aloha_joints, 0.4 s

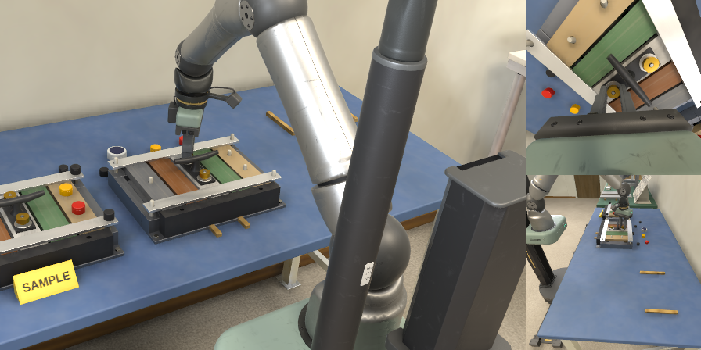R joints -10 38 -15 93 12 50 115, 600 -10 857, 1 0 -100, -82 58 -1, 22. Torso joints 452. Base. Camera -492 622 1592, 68 -52 -52, -55 -83 11
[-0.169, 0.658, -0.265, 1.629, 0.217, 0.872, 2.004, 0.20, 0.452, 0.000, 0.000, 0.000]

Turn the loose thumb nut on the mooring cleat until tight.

[-0.301, 0.688, -0.452, 1.630, 0.360, 0.895, 2.638, 0.29, 0.452, 0.000, 0.000, 0.000]
